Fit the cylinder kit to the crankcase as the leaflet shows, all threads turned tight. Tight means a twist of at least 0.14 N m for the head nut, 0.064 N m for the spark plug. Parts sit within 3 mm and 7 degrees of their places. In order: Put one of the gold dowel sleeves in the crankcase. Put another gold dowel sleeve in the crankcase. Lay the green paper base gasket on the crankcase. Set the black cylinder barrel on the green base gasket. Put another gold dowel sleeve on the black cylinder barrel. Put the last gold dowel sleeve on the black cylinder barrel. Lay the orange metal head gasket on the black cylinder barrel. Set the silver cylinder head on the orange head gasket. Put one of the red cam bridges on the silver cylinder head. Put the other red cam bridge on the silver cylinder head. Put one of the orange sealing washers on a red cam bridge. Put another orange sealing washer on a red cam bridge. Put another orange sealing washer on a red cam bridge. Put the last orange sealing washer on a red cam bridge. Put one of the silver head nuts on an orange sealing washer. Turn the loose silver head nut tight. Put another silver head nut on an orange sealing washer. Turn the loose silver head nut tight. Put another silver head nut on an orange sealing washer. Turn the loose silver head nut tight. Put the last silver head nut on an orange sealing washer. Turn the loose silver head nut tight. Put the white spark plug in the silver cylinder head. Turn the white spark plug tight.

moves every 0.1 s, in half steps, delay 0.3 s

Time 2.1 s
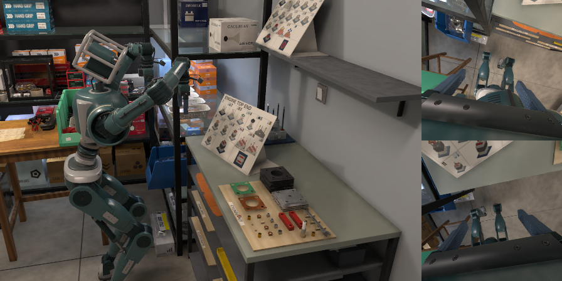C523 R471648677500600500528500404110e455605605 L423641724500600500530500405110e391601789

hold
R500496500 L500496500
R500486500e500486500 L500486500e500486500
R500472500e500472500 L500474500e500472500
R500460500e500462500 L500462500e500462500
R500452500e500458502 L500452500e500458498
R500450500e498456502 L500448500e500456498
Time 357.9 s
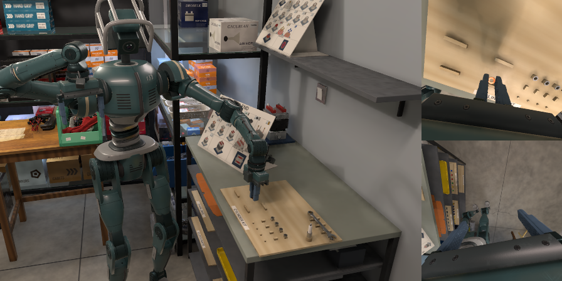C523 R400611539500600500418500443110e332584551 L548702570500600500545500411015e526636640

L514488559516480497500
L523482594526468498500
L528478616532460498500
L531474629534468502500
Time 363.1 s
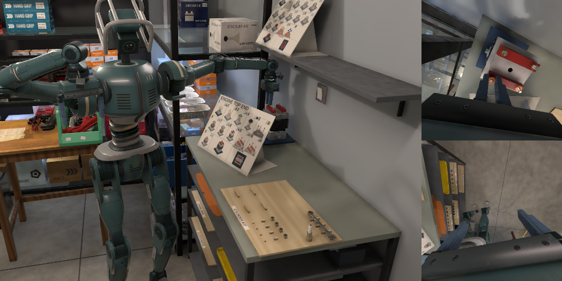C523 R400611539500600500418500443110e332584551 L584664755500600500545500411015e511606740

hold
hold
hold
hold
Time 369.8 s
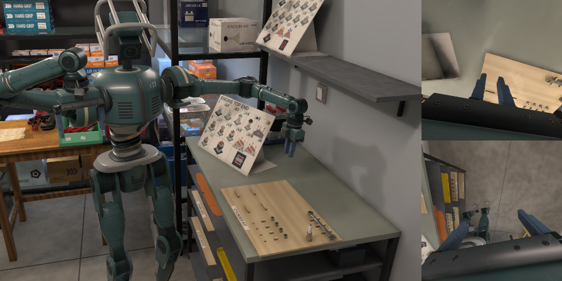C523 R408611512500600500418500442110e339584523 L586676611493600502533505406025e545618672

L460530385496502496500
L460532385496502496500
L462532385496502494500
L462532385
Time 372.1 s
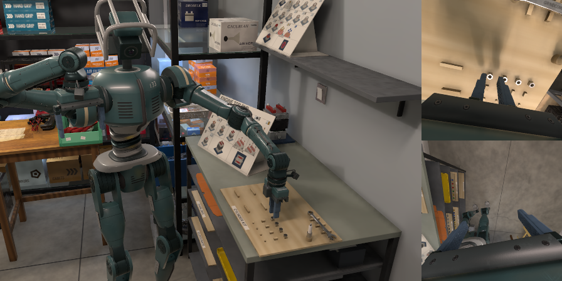C523 R408611512500600500418500442110e339584523 L564706546501600499528499404025e533634613

L500510500
hold
hold
L502498500502500502485
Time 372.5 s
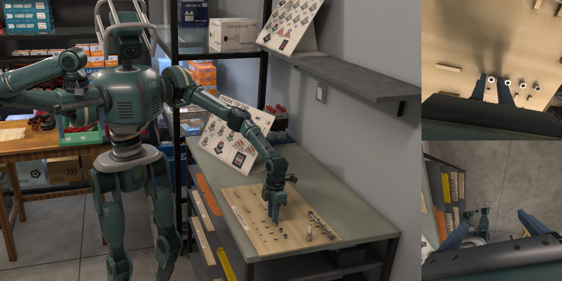C523 R408611512500600500418500442110e339584523 L563710546501600499528499404025e533636613

hold
L500500500500500500500
hold
L500498502
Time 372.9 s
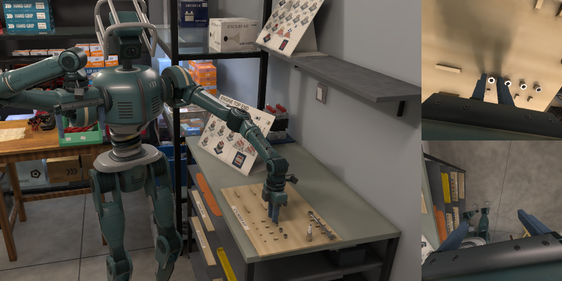C523 R408611512500600500418500442110e339584523 L563709546500600500528500404014e532636612

L500484500
L500470500500500500497
L500464500
L500470502
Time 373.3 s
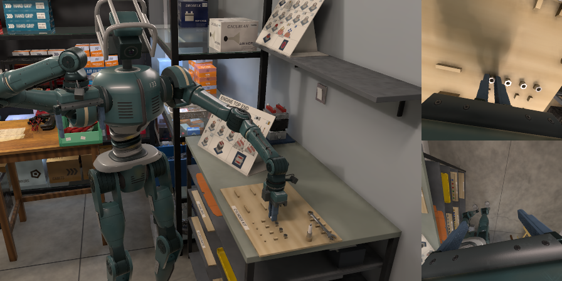C523 R408611512500600500418500442110e339584523 L563708546500600500528500404012e533635613

L500482500
hold
hold
hold
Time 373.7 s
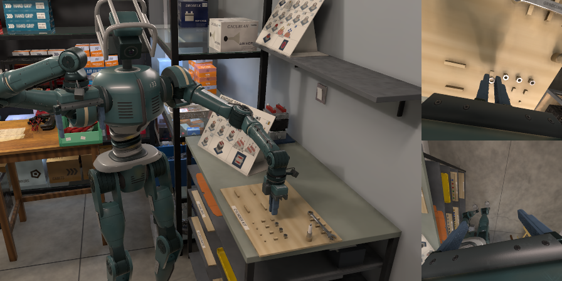C523 R408611512500600500418500442110e339584523 L563702547500600500528499404012e535633614

hold
L506496527504490502500
L514492555506478506500e527492544
L532484585510466507500e533488565
L547476602514454505500e533484567
L564468605516446501500e528482556
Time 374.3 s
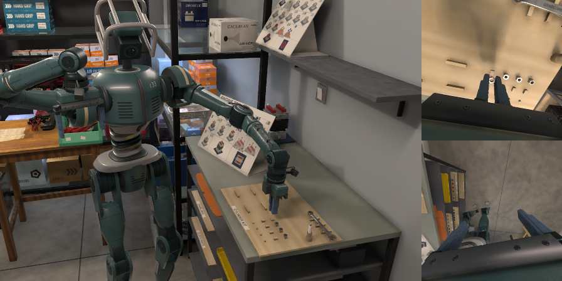C523 R408611512500600501418500442110e339584523 L564701550499600501533502406012e537632619

L577460600518444495500e521476540
L577460602518444495500e517474539
L570462607514448495500
L564466613512452495500
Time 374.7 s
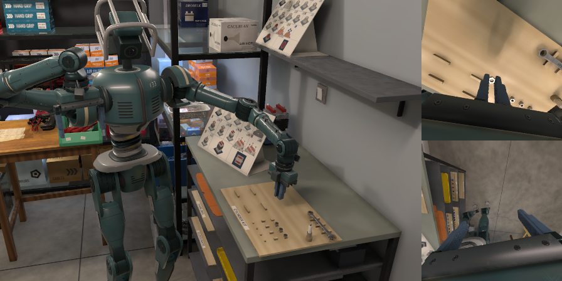C523 R408611512500600500418500442110e339584523 L575695571495599510564511424012e543628631

L560468615512454495500
L554472616512452497500
L547478620510452497500
L539484625509450493500
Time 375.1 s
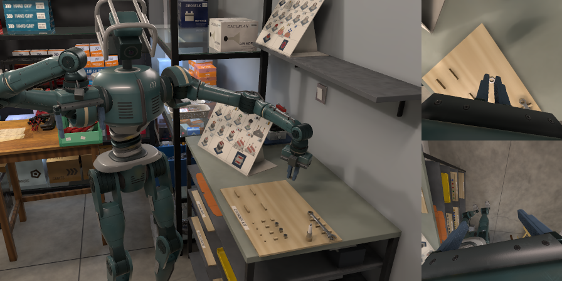C523 R408611512500600500418500442110e339584523 L590687595494598519588514455012e546624643

L529492628507448488500
L515496629507448488500e491480600
L502498631507450488500
L490492630503454490500
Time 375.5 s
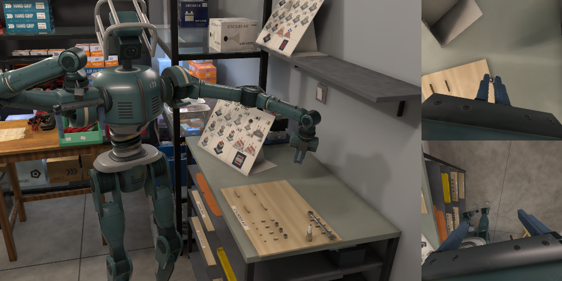C523 R408611512500600501418500442110e339584523 L599683622490597523599512491012e547622659

L483484627497460492500
L479474625490462493500
L475470620486464495500
L473468620486468495500
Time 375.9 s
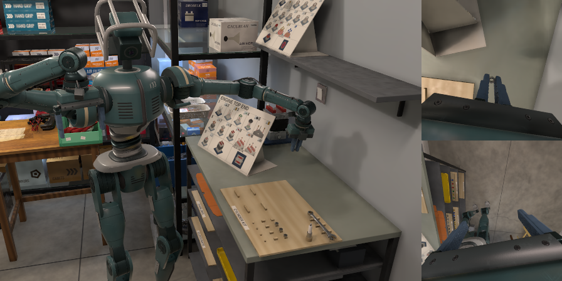C523 R408611512500600501418500442110e339585523 L598681650491597522596503527012e541617683

L473466620486470495500
L473466620486470495500
L475466620486470495500
L479470621488470495500
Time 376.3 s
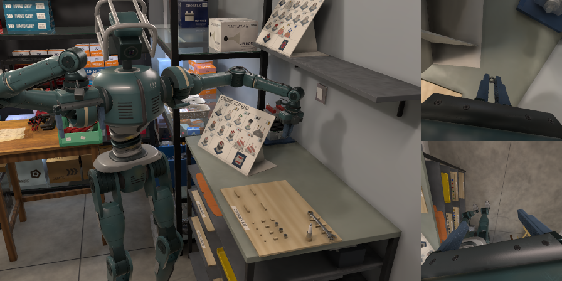C523 R408611512500600501418500442110e339585523 L592674676491599510586502550012e529608703

L483472623488470495500e449494540
L487474627494472496500
L488478630500476494500
L493482624504478494500
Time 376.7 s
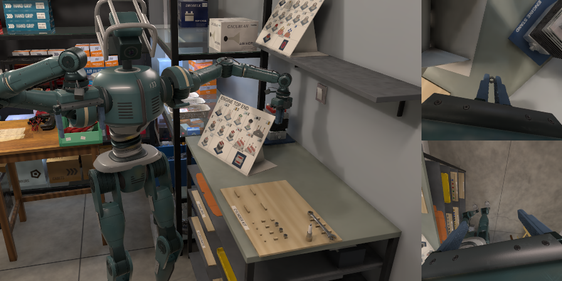C523 R408611512500600500418500442110e339584523 L587667702494600499573505568012e516603714

L496486614504480494500
L500490588502484496500
L500494560502490498500
L502498528502496498500
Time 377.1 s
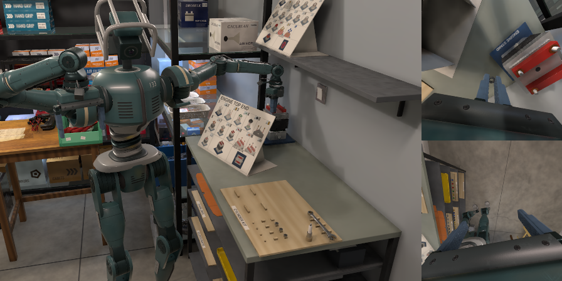C523 R408611512500600500418500442110e339584523 L585662729499600498560502580012e512603717

hold
hold
hold
hold
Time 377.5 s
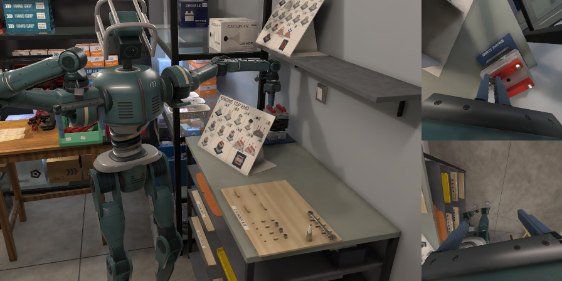C523 R408611512500600500418500442110e339584523 L584661740501600498554501584012e514604716

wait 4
L502500498
L506500496
L508500495502500502500
L508502495
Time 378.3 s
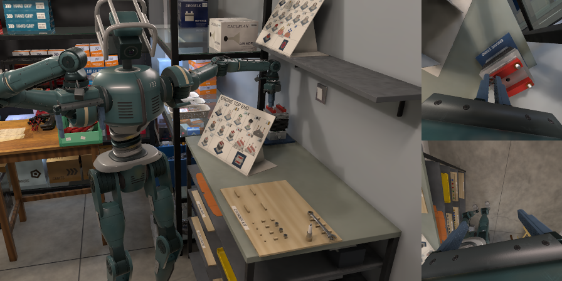C523 R408611512500600500418500442110e339584523 L585661740501600499554500584012e514604716

L509502493
L511500493
L508500495502500500500
L506504496
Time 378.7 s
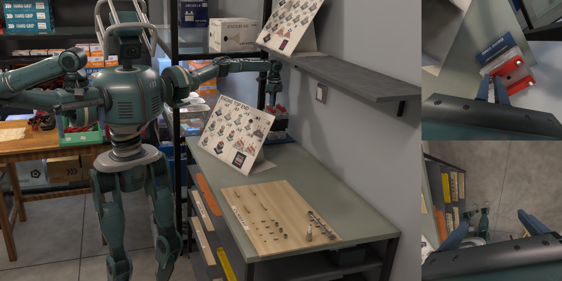C523 R408611512500600500418500442110e339584523 L586662738500600500554500584012e516604714

L502506498
L500506500
L500508502
L500510500
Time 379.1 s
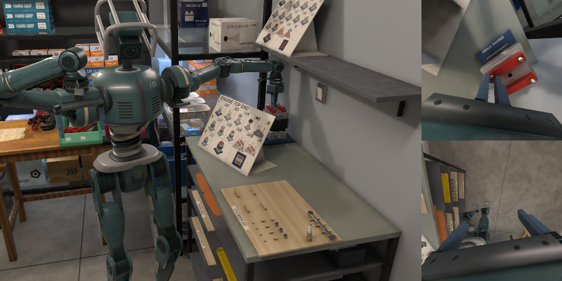C523 R408611512500600500418500442110e339584523 L588662738500600500554500584012e517604713

L500510500
hold
L500502500
hold
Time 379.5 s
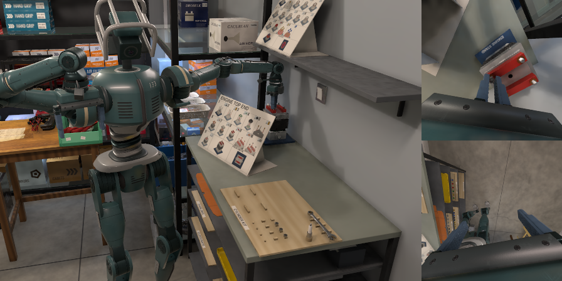C523 R407611512500600501418500442110e339584523 L588663738501600501554499584012e517605713

hold
hold
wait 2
L500502500500546500500
L500502500500592500500
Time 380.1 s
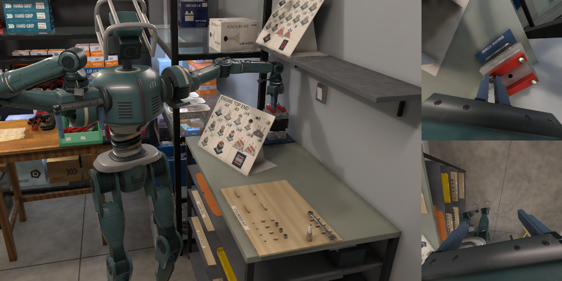C523 R408611512500600501418500442110e339584523 L588663738500600500554500584012e517605713

L500502500500610500500
L500502500500612498500
L500502500500614498500
L500502500500614498500
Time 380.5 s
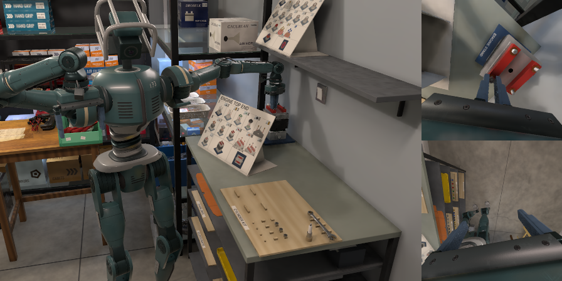C523 R408611512500600500418500442110e339584523 L588663738500600500589500545012e518605713

L500500500502612500500
L500500500502612500500
L500500500500612498500
L500500500500610498500
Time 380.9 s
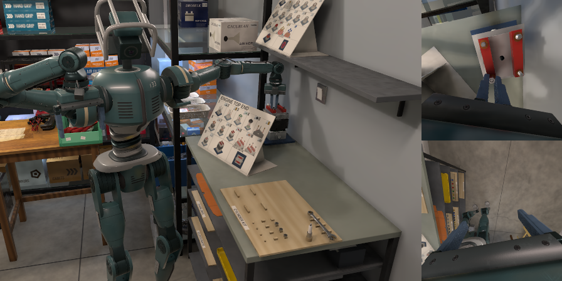C523 R408611512500600500418500442110e339584523 L588663738500600500593500465012e518606713

L500500500500610500500
L500500500500612500500
L500500500500612498500
L500500500500612498500
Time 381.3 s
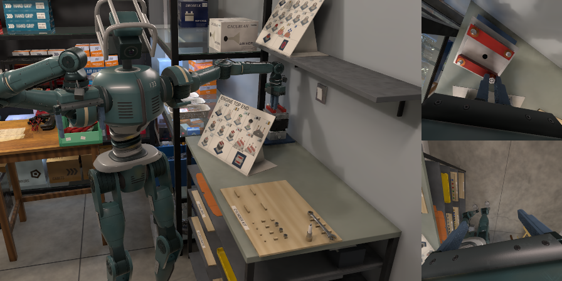C523 R408611512500600500418500442110e339584523 L588663738500600500547500412012e517607713

L500500500500610498500
L500500500500610498500
L500500500500612498500
L500500500500612498500
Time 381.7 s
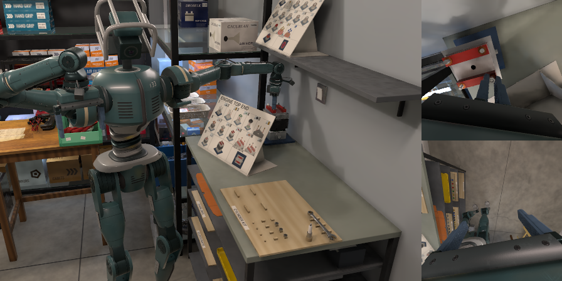C523 R408611512500600500418500442110e339584523 L588664738500600500457500410012e518608713

L500500500500612498500
L500502500502612498500
L500502500502612498500
L500500500500612498500
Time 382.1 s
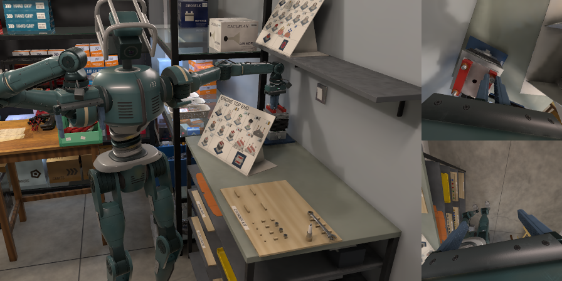C523 R408611512500600500418500442110e339584523 L588664738500600500404499471012e518608713

L500500500500610498500
L500500500500602498500
L500500500500566498500
L500500500500526500509
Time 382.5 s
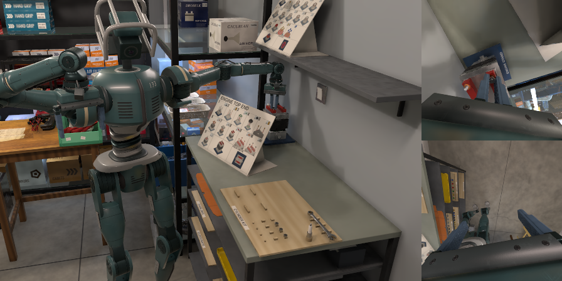C523 R408611512500600500418500442110e339584523 L588664738499600500414499550012e517609714

hold
hold
hold
L500500500500492500500
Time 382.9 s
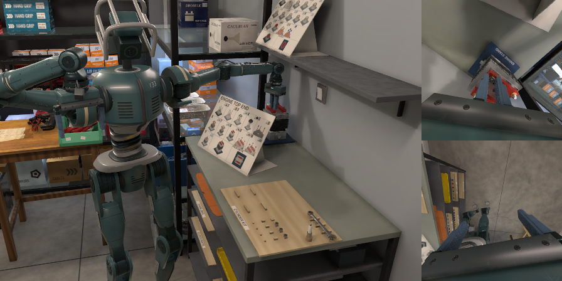C523 R408611512500600500418500442110e339584523 L588664738499600501432499574021e517609714

L500500500500450500500
L500500500500406500500
L500500500500386502500
L500500500498382502500
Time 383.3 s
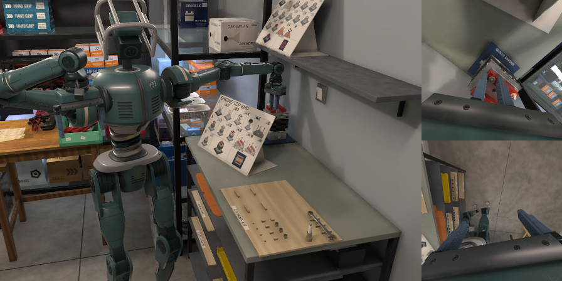C523 R408611512500600500418500442110e339584523 L588664737500600501422499563021e517609714

L500500500498382500500
L500500500500382502500
L500500500500382502500
L502500500500380502500
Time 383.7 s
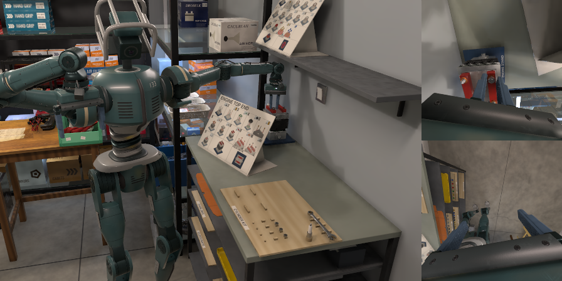C523 R408611512500600500418500442110e339584523 L588664738500600500402500482021e517608714

L500500502500380502500
L500500500500382502500
L500500500500382502500
L500500500500382502500e500492498
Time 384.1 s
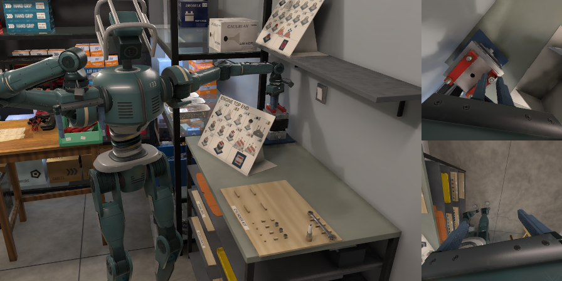C523 R408611512500600500418500442110e339584523 L588664738500600500452500412021e517608714

L500500500500382502500
L500500500500382500500
L500500500500382500500
L500500500498380502500
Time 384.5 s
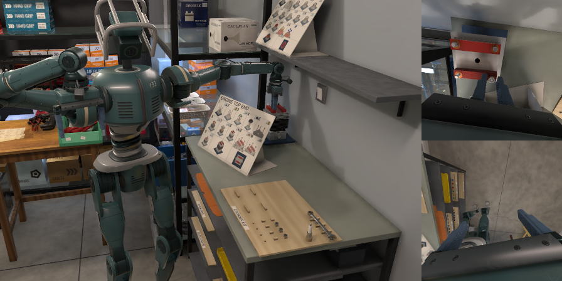C523 R408611512500600500418500442110e339584523 L588664738499600501536501407021e518607713

L500500500498380502500
L500500500500382502500
L500500502500382502500
L500500500500382502500
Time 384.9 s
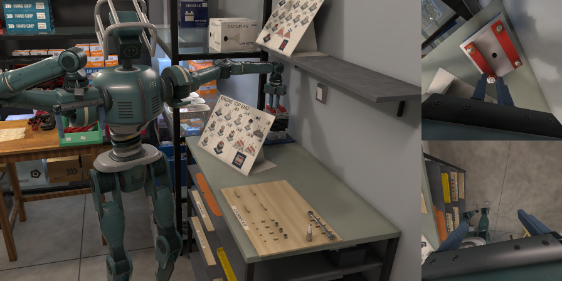C523 R408611512500600500418500442110e339584523 L588664738500600500595500469021e518607713

L500500500500382502500
L500500500500382500500
L500500500500386500500
L500500500500398502500
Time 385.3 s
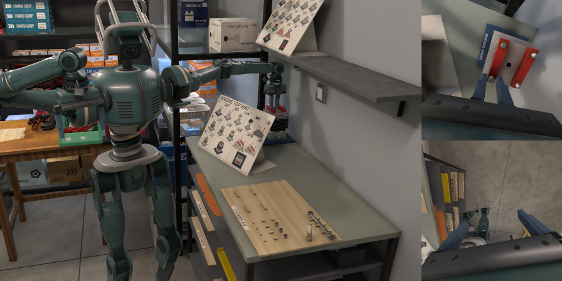C523 R408611512500600500418500442110e339584523 L588664738499600500585501553021e518606713

L502500500500436502500
hold
L500500500
hold
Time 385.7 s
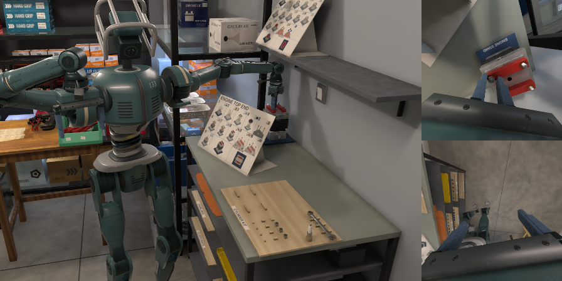C523 R408611512500600500418500442110e339584523 L588664738499600500531500595021e518606713

L500500500500500500488
hold
hold
hold
L500500500500508498500
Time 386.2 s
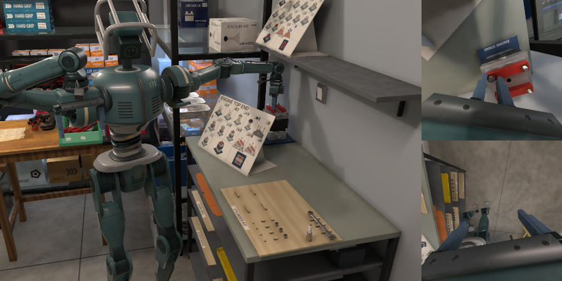C523 R408611512500600500418500442110e339584523 L588664738499600500529500596016e518606713

L500500500500548498500
L500500500500592498500
L500502500500612498500
L500502500500616498500
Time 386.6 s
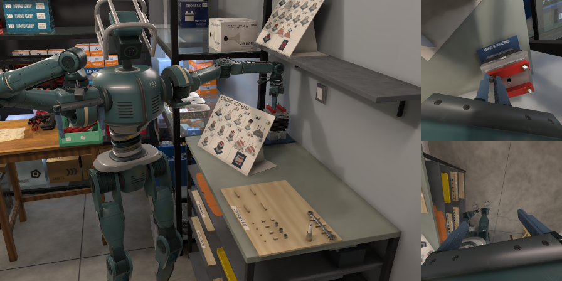C523 R408611512500600500418500442110e339584523 L588664738500600500536500593012e518606713

L500500502502618498500
L500500500502618498500
L500500500500618498500
L500500500500618500500
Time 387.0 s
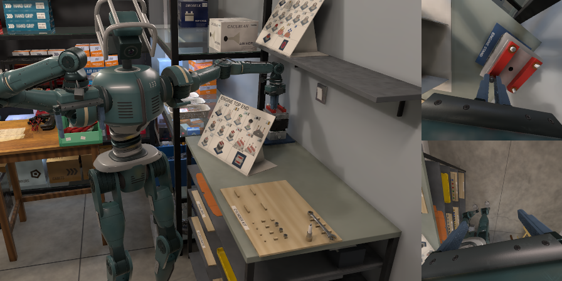C523 R408611512500600500418500442110e339584523 L588664738500600500593500538012e517606713

L502500500500618498500
L502500500500618498500
L502500500500616498500
L502500500500616498500
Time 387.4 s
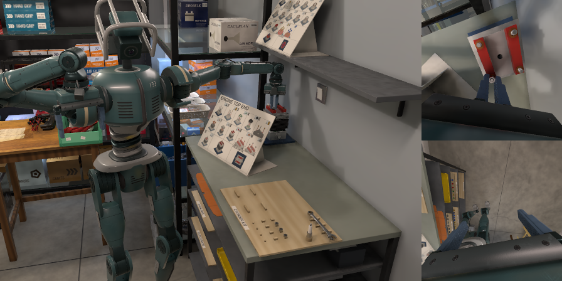C523 R408611512500600500418500442110e339584523 L588664738499600500588501453012e518607713

L502500500500618498500
L502500500500618498500
L502500500500618496500
L502500500500618496500
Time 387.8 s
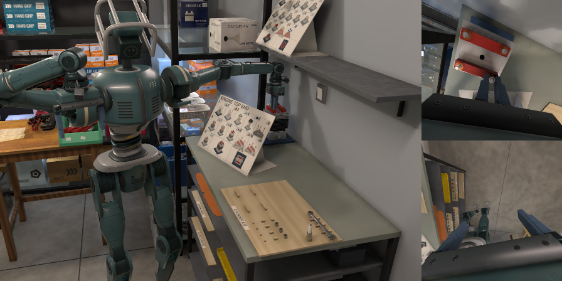C523 R408611512500600500418500442110e339584523 L588664738499600500521500402012e518608713

L502500500500618498500
L502500500500616498500
L502500498500616498500
L502500498500618498500
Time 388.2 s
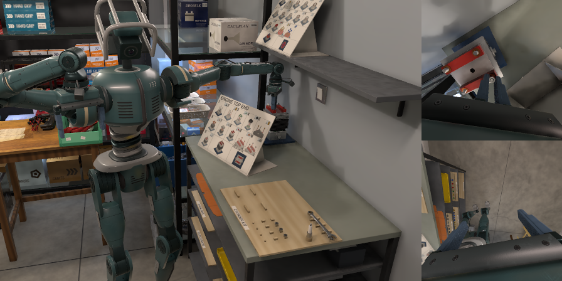C523 R408611512500600500418500442110e339584523 L588664738500600500438500421012e518608713

L502500498500618498500
L500500498500618498500
L500500498500618498500
L500500498500610498500
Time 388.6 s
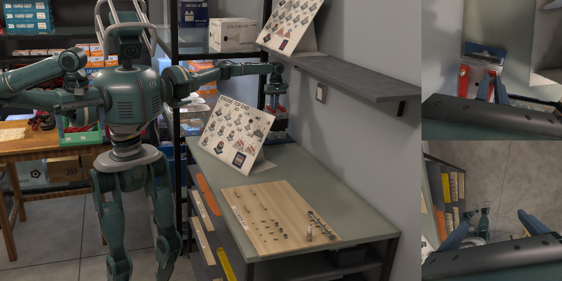C523 R408611512500600500418500442110e339584523 L588664738499600500400499496012e518609713

L500500498500568498500
L500500498498526498509
hold
L500500500
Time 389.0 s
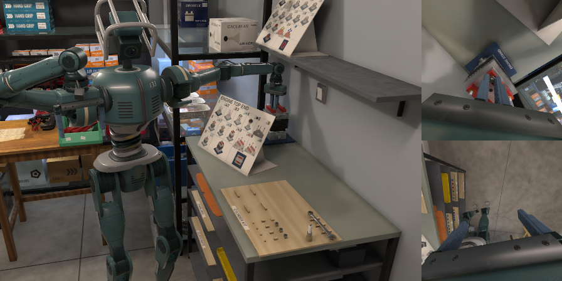C523 R408611512500600500418500442110e339584523 L588664738499600501428499569012e518609714

hold
L500500502500490500500
L500500500500450502500
L500500500500408502500
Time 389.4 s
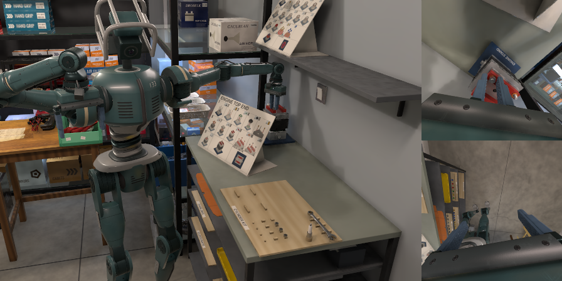C523 R408611512500600500418500442110e339584523 L588664738500600500432500573021e517609714

L500500500500386502500
L500500500500382502500
L500500500500382502500
L500500500500382502500
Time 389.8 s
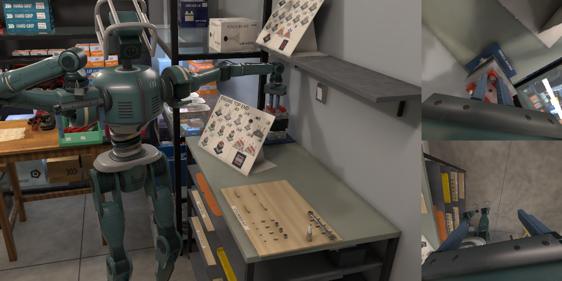C523 R408611512500600500418500442110e339584523 L588664738500600500406500535021e518609713

L500500500500380502500e500488498
L498500500500380502500
L500500500500382502500
L500500500500382502500
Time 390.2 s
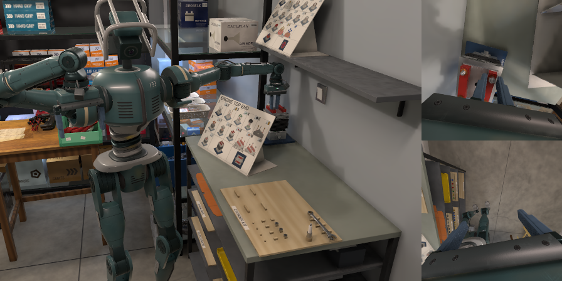C523 R408611512500600500418500442110e339584523 L588664738500600500413500450021e518608713

L500500500500382502500
L500500500500382500500
L500500500500382500500
L500500500498380502500
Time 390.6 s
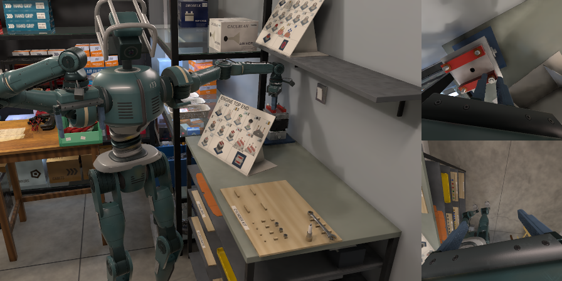C523 R408611512500600500418500442110e339584523 L588664738499600500483500401021e518607713

L500500500498380502500
L500500500500382502500
L500500502500382502500
L500500500500382502500
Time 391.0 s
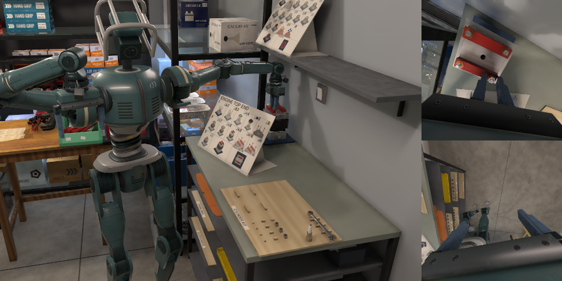C523 R408611512500600500418500442110e339584523 L588664738500600500566500425021e518606713

L500500500500382502500
L500500500500382500500
L500500500500380500500
L500500500500382502500
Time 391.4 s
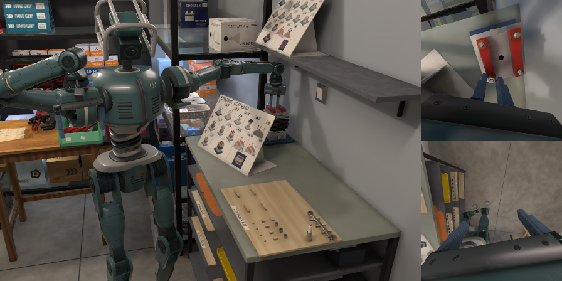C523 R408611512500600500418500442110e339584523 L588664738499600500600501502021e518606713

L500500500500386502500
L500500500500398502500
L500500500500438500500
L500500500500478500500
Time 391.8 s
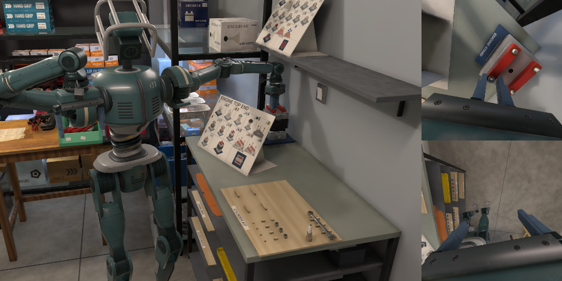C523 R408611512500600500418500442110e339584523 L588664738500600500562500578021e518605713

L500500500500496500500
L500500500
L500500500500500500488
hold
